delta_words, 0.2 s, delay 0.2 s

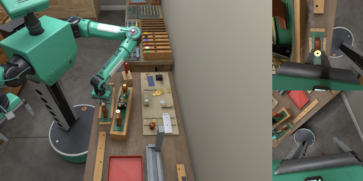R -447 593 348, 0 100 0, -44 0 -90, 110. L -230 977 729, -1 100 0, -99 -1 15, 23. Base. Camera 1116, -1 76 65, 100 1 0

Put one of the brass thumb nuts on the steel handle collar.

R right 0 tipaway 0 L left 1 tipnear 1 cw 53 close 7 B500500500
